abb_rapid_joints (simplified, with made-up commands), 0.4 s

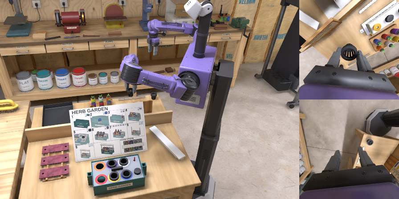R joints 129 82 60 114 -41 -119 18, 430 -384 312, 0 0 -100, -80 60 0, 54. L joints 113 26 65 107 -50 -84 -6, 443 49 230, 1 0 -100, 97 -25 1, 48. Torso joints 832. Base. Camera -50 1340 1152, 22 -78 -59, -95 -30 4
T_ROB_R: MoveAbsJ [129.4,82.1,60.4,113.8,-41.0,-119.2,17.9], v10, fine, tool0;
T_ROB_R: g_MoveTo 54.4;
T_ROB_L: MoveAbsJ [112.6,25.9,65.1,107.0,-50.2,-83.8,-6.1], v10, fine, tool0;
T_ROB_L: g_MoveTo 48.5;
Set_torso [831.9];
Set_base [0.0,0.0,0.0];

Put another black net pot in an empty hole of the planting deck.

T_ROB_R: MoveAbsJ [129.4,82.1,60.3,113.9,-41.1,-119.1,17.9], v10, fine, tool0;
T_ROB_L: MoveAbsJ [125.7,42.8,62.6,115.6,-39.2,-93.7,-4.4], v300, fine, tool0;
T_ROB_L: g_MoveTo 45.6;
